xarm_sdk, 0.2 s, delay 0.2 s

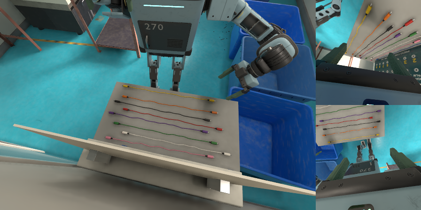R 340 -134 521, 0 0 -100, 0 -100 0, 110. L 359 317 188, 13 -56 -82, 97 23 0, 110. Base. Camera 763 71 765, -43 -9 -90, -13 99 -3
right.set_servo_cartesian([339.6, -134.4, 520.7, -180.0, -0.1, 0.0])
right.set_gripper_position(850)
left.set_servo_cartesian([358.8, 317.0, 187.7, -179.9, 35.1, 103.6])
left.set_gripper_position(850)
base.move(0.0, 0.0, 0.0)

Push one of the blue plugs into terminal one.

right.set_servo_cartesian([340.1, -133.6, 520.8, -180.0, -0.1, 0.0])
left.set_servo_cartesian([359.2, 317.6, 187.4, -179.9, 35.2, 103.6])
base.move(37.7, 60.0, -1.9)
